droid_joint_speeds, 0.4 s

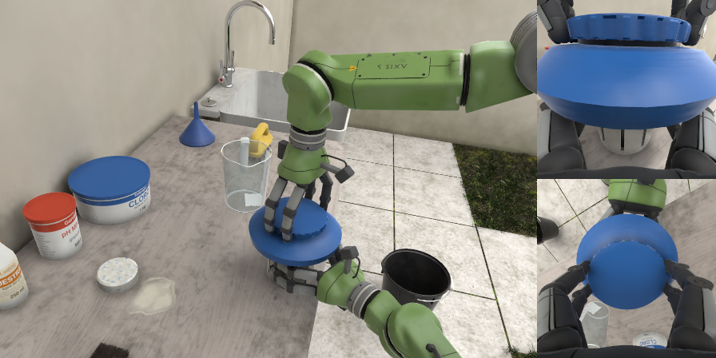R joints -39 106 -28 1 151 95 79, 569 195 152, -1 -1 -100, -35 94 0, 97, tips 20 -55 147, 18 58 147, -18 60 147, -18 -59 147. L joints -12 -20 5 104 89 27 -12, 564 195 67, 98 19 -5, 19 -98 0, 85, tips 18 50 147, 18 -51 146, -18 -51 147, -18 50 146. Torso joints 745. Camera 99 567 608, 71 -45 -54, -51 -86 6

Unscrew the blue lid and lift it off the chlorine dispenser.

[0.00, 0.00, 0.00, -0.01, 0.00, 0.00, -1.78, 0.35, 0.000, -0.001, 0.003, 0.000, 0.000, 0.000, 0.000, 0.000, 0.000, 0.000, 0.000, 0.000, 0.03, 0.03, -0.07, 0.04, 0.04, -0.07, -0.01, 0.44, 0.000, 0.000, 0.000, 0.000, 0.000, 0.000, 0.000, 0.000, 0.000, 0.000, 0.000, 0.000, 0.003]
